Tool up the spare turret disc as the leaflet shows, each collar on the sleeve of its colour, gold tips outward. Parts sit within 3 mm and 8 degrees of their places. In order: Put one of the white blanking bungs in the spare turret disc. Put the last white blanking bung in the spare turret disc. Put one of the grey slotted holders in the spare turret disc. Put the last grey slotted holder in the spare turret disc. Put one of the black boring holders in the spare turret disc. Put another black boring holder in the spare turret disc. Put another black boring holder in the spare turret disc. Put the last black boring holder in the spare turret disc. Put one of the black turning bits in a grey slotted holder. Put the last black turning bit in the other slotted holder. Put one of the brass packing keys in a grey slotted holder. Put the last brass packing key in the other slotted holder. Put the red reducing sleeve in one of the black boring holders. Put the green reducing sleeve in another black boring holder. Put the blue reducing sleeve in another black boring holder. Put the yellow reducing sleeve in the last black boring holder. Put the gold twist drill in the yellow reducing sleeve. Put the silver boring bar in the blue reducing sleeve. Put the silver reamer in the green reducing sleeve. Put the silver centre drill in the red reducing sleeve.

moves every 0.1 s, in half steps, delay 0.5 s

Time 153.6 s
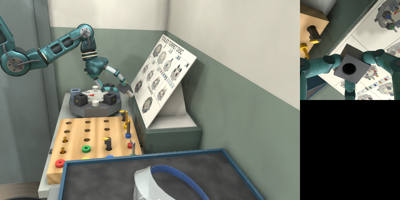C525 R473587481578562503557426537038t500477649i526515652m474515651e383562456

R434494569463420507500i461482474m538482475
R428494558462422509500i461482474m538482475
R426494548462424509500i461482474m538482475
R425494536460424510500i461482474m538482475
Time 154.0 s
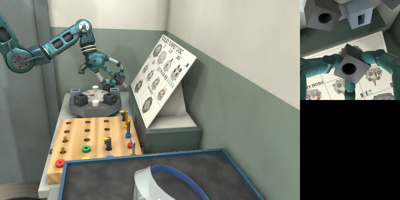C525 R464587503563571531524444579038t500477649i526515652m474515651e383561461

R426496525457426509500i461482474m538482475
R426500515456428511500t500519490i461482474m538482475
R424518499452432513500i461482474m538482475
R430534487456444515500t500519491i461482475m538482475
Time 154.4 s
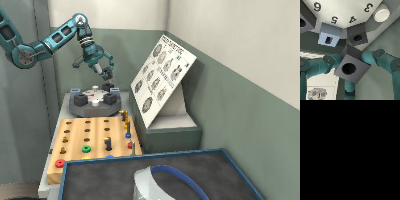C525 R449587518535585539475469592038t500477649i526515652m474515651e383559467

R451544484470468513500i461482474m538482475
R476542488486488508500i461482474m538482475
R491524492i461482474m538482475
Ri461482475m538482475
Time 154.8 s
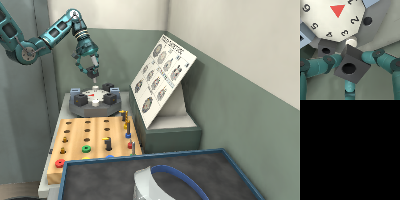C525 R433588523509598520430492571038t500477649i526515652m474515651e381558474

R500496500500500500500i461482474m539482475
Ri461482474m539482475
Ri461482474m539482475
Ri461482474m539482475
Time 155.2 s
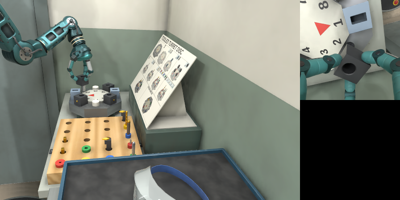C525 R423598520499600501417498555038t500477650i526515652m474515651e377558474

Ri461483474m539482474
R499498498i461483474m539482474
R497502500i461483474m539482474
R497506500t500519491i461483474m539482474
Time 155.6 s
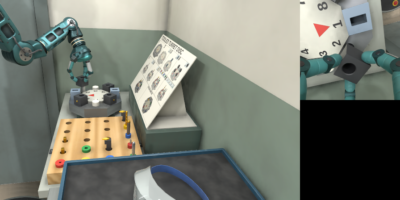C525 R423598520499600501417498555038t500477650i526515652m474515651e377559474

R498508501i461483474m539482474
R500508500i460483474m539482474
R499506498t500518491i460483474m539482474
R499506498i460483474m539482474
R497506500i460483474m539482474
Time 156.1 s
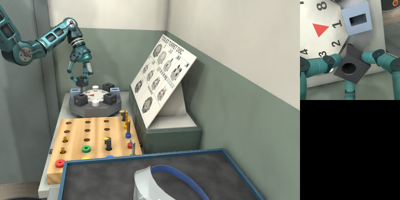C525 R423599520499600501417498555038t500477650i526515652m474515651e377559474

R498506501i460483474m539482474
R500508500i460483474m539482474
R499508498i460483474m539483474
R499506498i460483474m539483474
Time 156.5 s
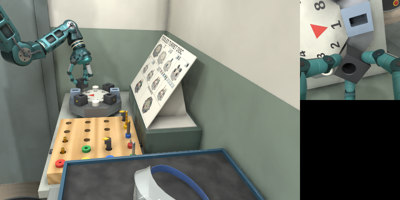C525 R423601520499600501417498555038t500477650i526515652m474515651e377559473

R500506500i460483474m539483474
R500506500i460483474m539483474
R499506498t500518492i460483474m539483474
R499506498i460483474m540483474
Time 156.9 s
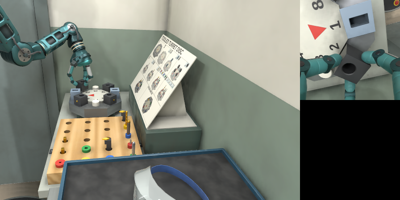C525 R423604520499600501417498555038t500477650i526515652m474515651e376559473

R500508500i460483474m540483474
R500508500i460483473m540483473
Ri460483473m540483473
Ri460483473m540483473
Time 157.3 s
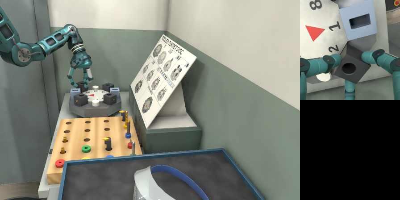C525 R423606520499600501417498555038t500477650i526515652m474515651e376559473

Ri460483473m540483473
Ri460483473m540483473
R499500498t500516493i464482477m536482477
R499500498500498500500t500507497i481492492m518492492
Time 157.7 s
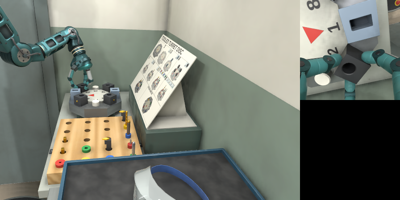C525 R423608520499600501417498555038t500477650i526515652m474515651e376560472

Rt500499500i500500501m500500501
R500500500500498500500t500499500i501500500m499500500
Rt500498500i501501500m499500500
Rt500498500i501501499m499501499
Rt500496500i502501499m498501499
R499492498t500492501i504502500m496502500
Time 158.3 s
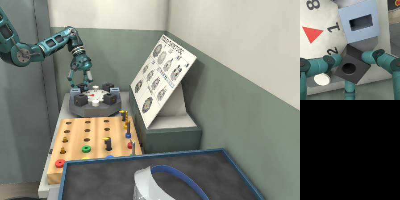C525 R423608520499600501417498555039t500477650i526515652m474515651e376560472

R499478498t500492502m495503501
R500470500t500493502i502501501m497502501
R501472502m500500501
R500482500
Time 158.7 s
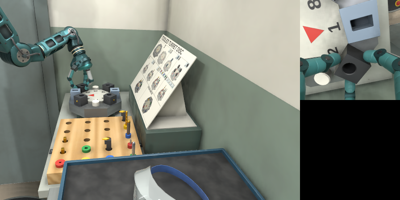C525 R423608520499600501416498554044t500474650i528516652m472516652e376560472

hold
hold
R520486493500502500500t500501500i499499500m501499500
R544472482500504500500t500505500i495497500m505497500
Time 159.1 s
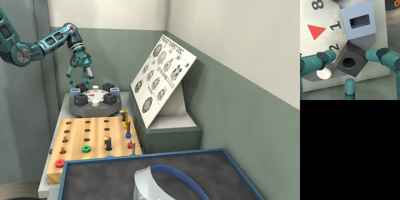C525 R423603520499600501416499554056t500465652i532518652m467519652e376559473

R574480465500508500500
R596494449500512500500t500505500i495497500m505497500
R607500436500512500500t500504499i495497498m505497498
R603498431500512497500t500512496i484491494m516491494
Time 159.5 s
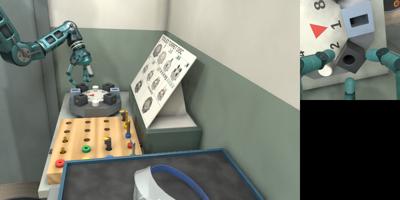C525 R423602519499600501416498554056t500464652i532518653m468518653e376559473

R595500423499512498500t500501500i499500500m501500500
R590500416499512498500t500498501
R586500411499512498500
R579498409499512498500t500497501
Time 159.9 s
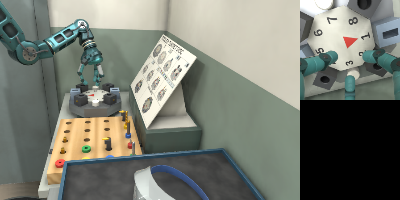C525 R440598510499600501420498560044t500470652i527515653m473515653e383557473

R573500404499512498500
R566502401498510497500
R549516419498508497500
R531532445499506498500
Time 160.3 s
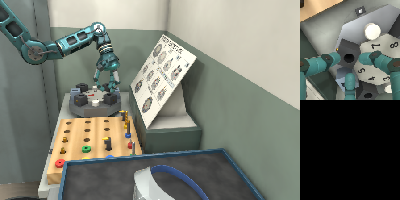C525 R461598493499600501426498567037t500472652i523513652m477513652e394555468

R514542472
R504546492499502498500
R498548501
R498546501
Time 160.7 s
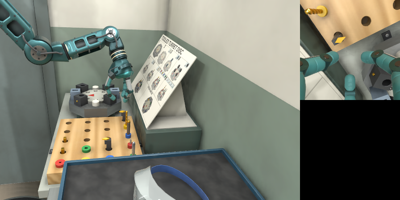C525 R474599474499600501431499572041t500471652i525514652m475514652e402552461

R500542500
R500536500
R500522500
hold
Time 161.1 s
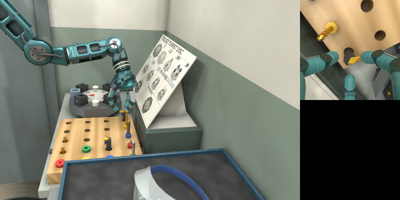C525 R479608466500600500433500574041t500471652i525514652m475514652e404552458

hold
hold
Rt500503500i498499500m502499500
Rt500505500i496498500m504498500
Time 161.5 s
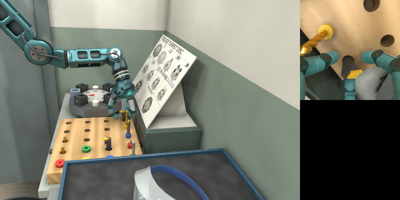C525 R479617466500600500433500574041t500471652i525514652m475514652e405551458

hold
Rt500505500i496498500m504498500
Rt500505500i496498500m504498500
Rt500505500i496498500m504498500
Rt500505500i496498500m504498500
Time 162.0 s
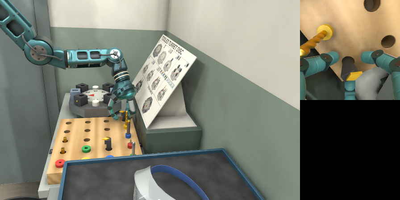C525 R479617466500600500433500574041t500471652i525514652m475514652e405552458

Rt500505500i496498500m504498500
Rt500505500i496498500m504498500
Rt500505500i496498500m504498500
Rt500505500i496497500m504497500
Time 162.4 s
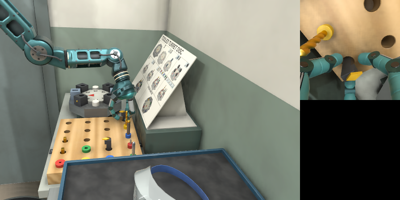C525 R479617466500600500433500574028t500479652i520511652m480511652e405552458

Rt500505500i496497500m504497500
Rt500499500i496497500m500500499
Rt500502499i499499499m503498499
Rt500507496i494496496m509495495
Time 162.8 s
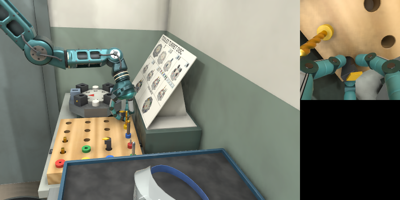C525 R479617466500600500433500574019t500484652i516509652m484509652e405552458

Rt500513494i489493492m515492492
Rt500515493i486492491m517490490
Rt500510495i492495495m512493493
R500496500
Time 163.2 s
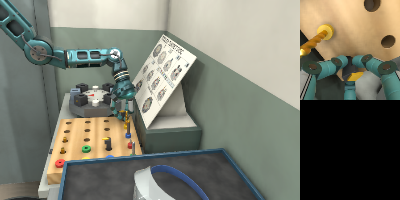C525 R479617466500600500433500574012t500487653i511507653m486508653e405552458

R500478500i493496496
R500454500
R498440501
R499430506503502500500t500510495i492495496m513492493
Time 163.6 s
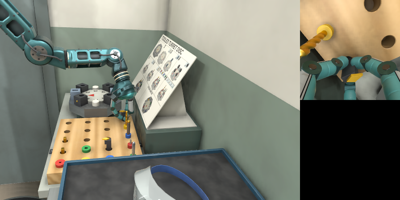C525 R479617466500600500433500574008t500488652i509505651m487507652e405552458

R502412523513510498500t500512494i490494494m515491492
R505400544526522495500t500513493i489493493m516490490
R497410567542538493500i488493493m517490490
R487430584555552494500
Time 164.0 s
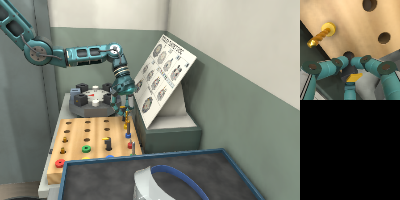C525 R479611466500600500433500574008t500488652i509505651m487507652e404552458

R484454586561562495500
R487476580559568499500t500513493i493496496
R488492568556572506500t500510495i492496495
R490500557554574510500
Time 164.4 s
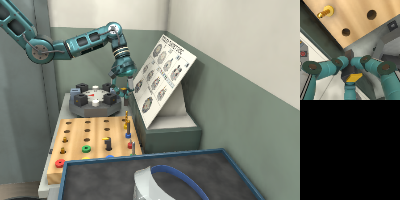C525 R479592473505599514442491581008t500488652i509505651m487507652e406551459

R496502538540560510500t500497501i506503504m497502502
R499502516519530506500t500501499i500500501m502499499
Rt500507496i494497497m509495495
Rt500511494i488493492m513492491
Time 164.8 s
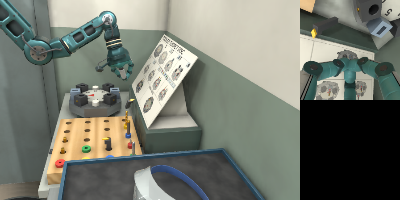C525 R477583492524584548483455588000t500492651i504502648m493504650e404552459

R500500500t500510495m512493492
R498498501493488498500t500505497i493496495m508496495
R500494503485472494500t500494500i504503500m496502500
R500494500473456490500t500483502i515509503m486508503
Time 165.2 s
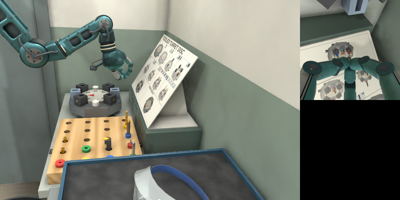C525 R477583499539574555514436575001t500490651i506504650m492505651e400554459

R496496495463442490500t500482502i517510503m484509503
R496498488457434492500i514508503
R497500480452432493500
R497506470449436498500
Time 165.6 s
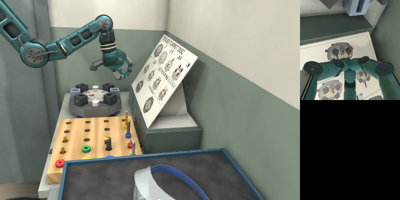C525 R476582499536575555508438578000t500492650i506503649m493504650e400554459

R497518462446440500500
R498544457448444504500
R498572457452452506500
R498576467466470505500
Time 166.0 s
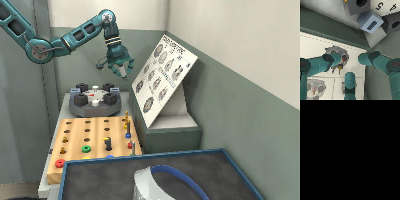C525 R476582497518588544467463587034t500474652i522512652m479512652e403552462

R500564483484486502500
R501540494494496499500
hold
R498500501500500500500
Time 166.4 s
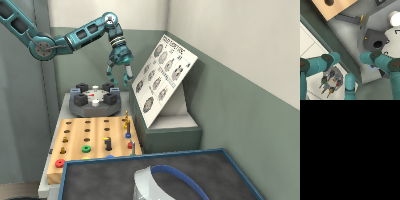C525 R475589488503599512431493572036t500473652i523513652m477513653e404550465

hold
R500500500
R500500500500492500500
R500500503501482502500
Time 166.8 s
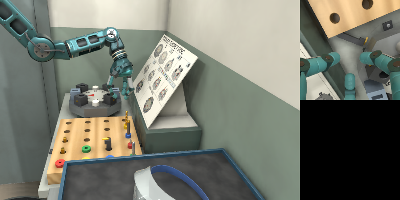C525 R474601484500600500424500565036t500473652i523513652m477513653e403551466

R501500504501476502500
R501504504501474502500
R502516503502474499500
R504530502502472499500
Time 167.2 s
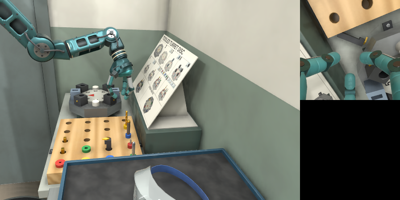C525 R474601484500600500424500565036t500473652i523513652m477513653e403551466

R504536502499472498500
R504536502499474498500
R503532500500482497500
R500528500
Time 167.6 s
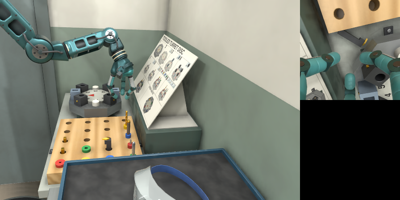C525 R474601485499600500413499550036t500473652i523513652m477513653e402552465

R500526500
R500524500
R500516500500498500500
hold
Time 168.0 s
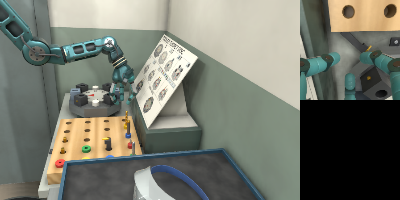C525 R475608485499600499406500533036t500473652i523513652m477513653e400553463

hold
Rt500503500i504502500m503499500
Rt500504502i505503500m504498501
R500500500t500504502
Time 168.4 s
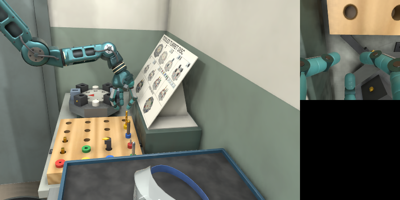C525 R475615485500600500405500530036t500473652i523513652m477513653e399554462

Rt500504501i505503500m504498501
Rt500505501i505503500m504498501
Rt500506500i506503500
Rt500507500m504498500
Rt500508498m505497499
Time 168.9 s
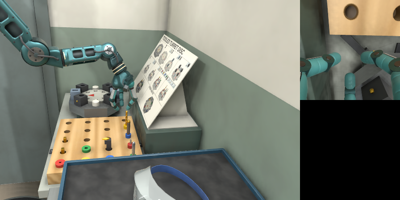C525 R475615485500600500404500529036t500475653i525515652m479512653e399554462

Rt500507498m505497499
Rm506497499
Rm505497499
Rm503498499
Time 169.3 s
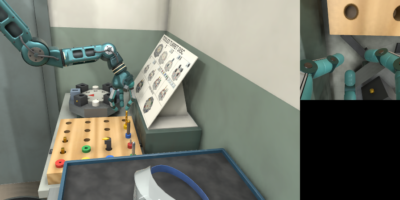C525 R475615485500600500404500529033t500481654i531518652m483510654e399554462

R500502500
R500508500
R502514499
R502516499
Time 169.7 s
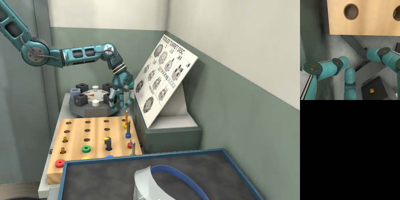C525 R475615485500600500404500529025t500489652i534519652m488507654e399554462

R500518500
R501518502
R501518502
R500518500
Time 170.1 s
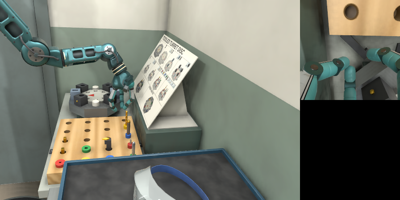C525 R475616485500600500404500529023t500490652i534519653m491505653e399554462

R502518499
R502518499
R500518500
R499518498
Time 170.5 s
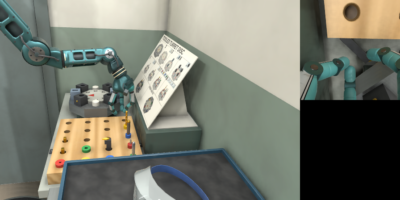C525 R476620485500600500404500529023t500490652i534519652m491505653e400554462

R500518500
R500516500500502500500
R500514500
R500510500
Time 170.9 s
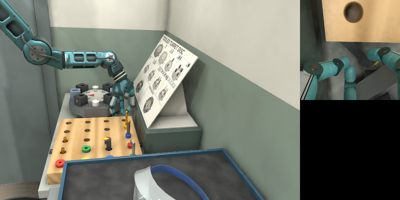C525 R476624485500600500404500529023t500490652i534519652m491505653e401553463

hold
hold
hold
Ri499500500
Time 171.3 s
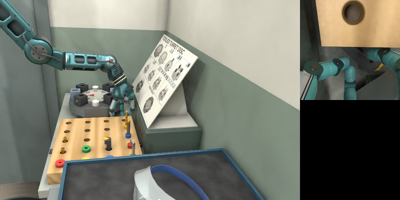C525 R476627485500600500404500529023t500490652i534519652m491505653e402552463

Ri496498500
hold
Ri496498500
Ri496498500
Ri496498500
Ri496498500
Ri496497500
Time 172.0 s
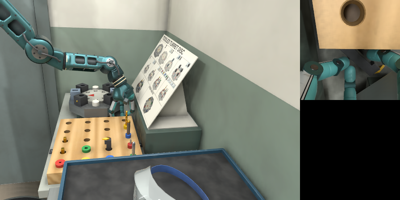C525 R476629485500600500405500530022t500490652i533519652m491505652e402552464

Ri495497500
Rt500502499i496498499m504498498
Rt500509495i488493495m512493493
Rt500516491i480488490m520488486
Rt500516491i479488490m520488485
Rt500512493i486492494m515491489
Rt500513493i486492494m516491489
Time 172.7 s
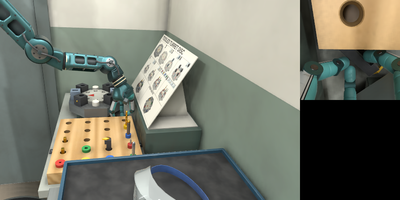C525 R476629485500600500405500530018t500490652i528516653m491505652e402552464

Ri486492493m516491488
Rt500514492i485491493m517490488
hold
Rt500515492i484491492m518490487
